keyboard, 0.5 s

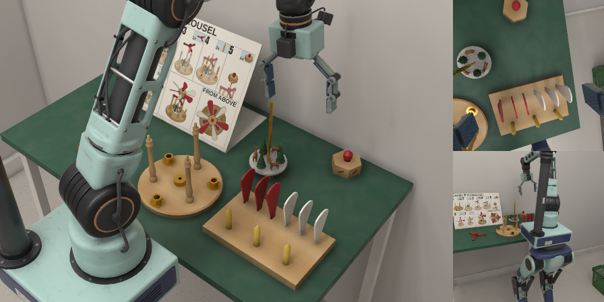R 157 767 1012, 11 98 -14, 79 -17 -58, 138. Base. Camera 1061, 0 67 75, 100 0 0

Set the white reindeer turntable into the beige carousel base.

> a46 f20 w90 i6 e1 j5
